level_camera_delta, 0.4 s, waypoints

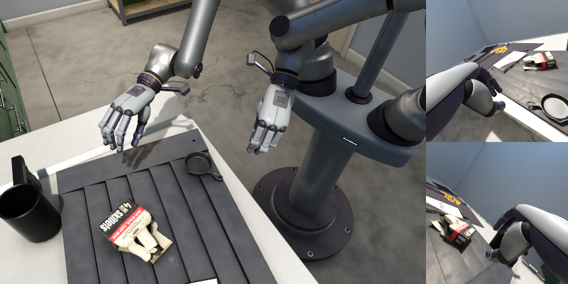R -211 583 484, -27 80 -54, -39 -60 -70, 50, tips 17 18 137, 25 84 138, 6 84 138, -15 86 134. L 106 572 478, -27 95 -14, 12 17 98, 20, tips 17 -33 137, 24 -70 138, 6 -69 138, -11 -31 88. Camera 745, 1 77 64, 100 -1 0

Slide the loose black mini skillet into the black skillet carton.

R495507494498502504501t500500500i500500500m500500500r500500500 L471532521489530492499t500500500i500500500m500500500r500500500
